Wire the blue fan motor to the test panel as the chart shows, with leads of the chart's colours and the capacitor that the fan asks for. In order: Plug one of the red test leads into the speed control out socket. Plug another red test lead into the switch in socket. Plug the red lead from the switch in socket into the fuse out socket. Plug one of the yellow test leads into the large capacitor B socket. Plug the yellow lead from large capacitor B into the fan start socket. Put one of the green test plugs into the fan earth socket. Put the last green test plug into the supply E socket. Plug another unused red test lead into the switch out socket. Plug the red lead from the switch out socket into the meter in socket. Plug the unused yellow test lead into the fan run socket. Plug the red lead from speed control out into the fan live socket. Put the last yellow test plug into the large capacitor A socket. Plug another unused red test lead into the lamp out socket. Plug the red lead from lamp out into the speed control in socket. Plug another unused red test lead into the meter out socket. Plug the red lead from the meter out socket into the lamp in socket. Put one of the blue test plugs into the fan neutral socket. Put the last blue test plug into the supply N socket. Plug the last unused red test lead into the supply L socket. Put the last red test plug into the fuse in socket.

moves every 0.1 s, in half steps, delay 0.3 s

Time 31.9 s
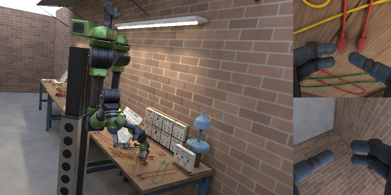C512 R499608477575565491555444562023t500479629i512520630m488520630e440616555 L525705629516599493548499588015t500516628i512484630m488484630e449616671

L498526502
L498522502
L498516502
hold
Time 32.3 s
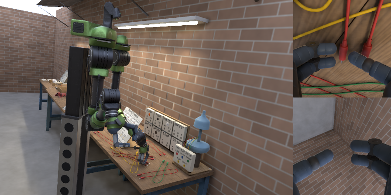C512 R499608477575565491555445562023t500479629i512520630m488520630e440616555 L525710629515598492549500587017t500517629i512484630m488484630e450616669

hold
Lt500501500
Li500499501
hold
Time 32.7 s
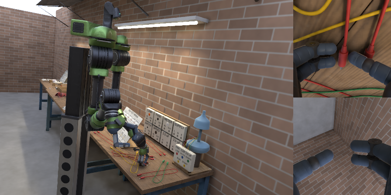C512 R499608477575565491555444562023t500479629i512520630m488520630e440616555 L525713629515598492549500587017t500518629i512484630m488484631e451616669

Lt500496501i500504501m500505500
hold
Lt500496501i500504501m500505500
Lt500495500i500505500m500505500
Lt500501500i500500501m500505500
Lt500496497i500503498m500503498
Lt500487490i500510494m500509493
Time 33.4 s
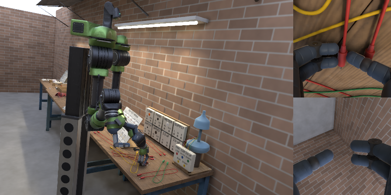C512 R499608477575565491555444562023t500479629i512520630m488520630e440616555 L525712629515598492549500587009t500514630i512488630m488488631e451616669

Lt500479483i500515490m500515489
Li500515491m500515490
Lt500482487i500516491m500516490
Lt500482487i500517490m500517489
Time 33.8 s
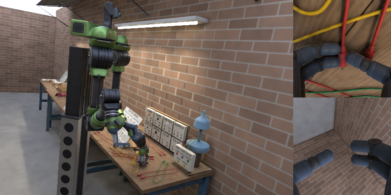C512 R499608477575565491555444562023t500479629i512520630m488520630e440616555 L525713629515598492549500587004t500511627i512489629m488490630e451616668

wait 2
L498496500
L498492500
L498484500t500483489i500516491m500516490
L498474500t500486492i500513493m500514492
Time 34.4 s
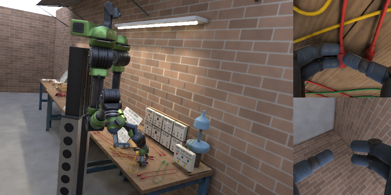C512 R499608477575565491555444562023t500479629i512520630m488520630e440616555 L525713629515598492549500587003t500509625i512489629m488490630e451616669

L496452497495502493500t500488493i500512494m500512493
L489430493488504487500t500487492i500513493m500513492
L472410502486508482500
L453398514486512482500t500486491i500514492m500514491
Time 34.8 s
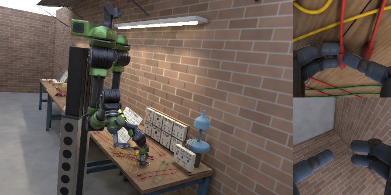C512 R499608477575565491555445562023t500479629i512520630m488520630e440616555 L525709629516598491549500587003t500509626i512489630m488490631e450616670

L429392531490516481500t500484489i500516491m500516490
L411392544492520485500t500482486i500517489m500517488
L398396555496522488500i500518489m500518488
L396402568499522492500
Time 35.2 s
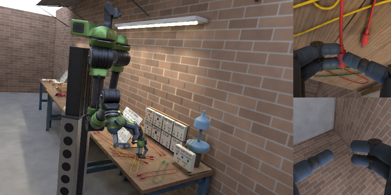C512 R499608477575565491555444562023t500479629i512520630m488520630e440616555 L519693630525595483554501584002t500509626i512489630m488490630e437613683

L408414588503512496500
L431428606506498499500
L462450610506478499500
L489470602506464499500
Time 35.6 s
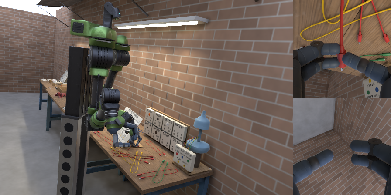C512 R499608477575565491555444562023t500479629i512520630m488520630e440616555 L502677640528594479563499578002t500509626i512489630m488490630e424603704

L509486590504454499500
L523496582504450498500
L536504574502448498500t500484489i500516490m500516490
L547510571501448496500t500487492i500513492m500513492
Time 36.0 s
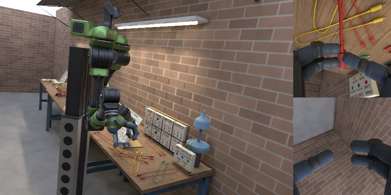C512 R499608478575565491555445562023t500479629i512520630m488520630e440616555 L499670657531594486550497587002t500509626i512489630m488490630e411596705

L567518570501448496500
L588526569501450494500t500486491i500514492m500514492
L610536569501454496500m500514491
L623544567504458498500t500484488i500515490m500516490
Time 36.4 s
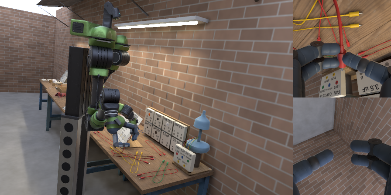C512 R499608477575565491555444562023t500479629i512520630m488520630e440616555 L506672669535594496522496597002t500509626i512489630m488490631e405600687

L628552572504464501500t500482486i500517488m500518488
L623560579505466505500i500518488
L605568593506468513500t500481486
L580572607507468521500
